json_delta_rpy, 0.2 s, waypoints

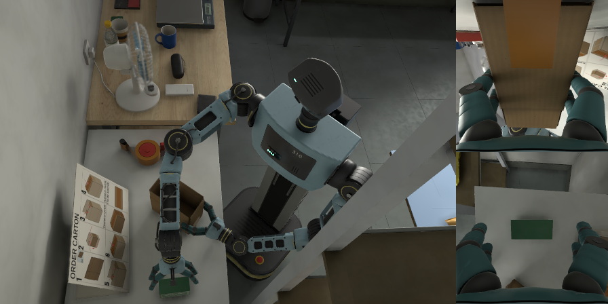R 614 -31 155, 22 26 -94, 77 -64 0, 112, tips 18 -75 126, 19 75 126, -19 75 125, -19 -76 125. L 379 -163 96, 16 -99 0, 99 16 0, 105, tips 19 60 131, 19 -61 131, -19 -62 132, -19 61 131. Base. Camera 792 191 1489, -44 -27 -85, -66 75 10

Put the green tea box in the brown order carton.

{"right": {"position": {"x": -1.6, "y": -0.8, "z": -39.8}, "rotation": {"roll": 0.0, "pitch": -0.1, "yaw": 0.0}, "thumb": {"thumb_x": 0.0, "thumb_y": 1.0, "thumb_z": 0.0}, "index": {"index_x": 0.0, "index_y": -2.6, "index_z": 1.6}, "middle": {"middle_x": 0.0, "middle_y": -1.0, "middle_z": 0.0}, "ring": {"ring_x": 0.0, "ring_y": 2.0, "ring_z": 1.0}}, "left": {"position": {"x": 0.1, "y": 0.2, "z": 0.0}, "grip": 0.81, "thumb": {"thumb_x": 0.0, "thumb_y": -12.7, "thumb_z": 2.5}, "index": {"index_x": 0.0, "index_y": 22.8, "index_z": 3.9}, "middle": {"middle_x": 0.0, "middle_y": 17.2, "middle_z": 3.8}, "ring": {"ring_x": 0.0, "ring_y": -16.0, "ring_z": 3.3}}, "base": {"forward": 0.0, "left": 0.3, "turn_left": 0.0}}
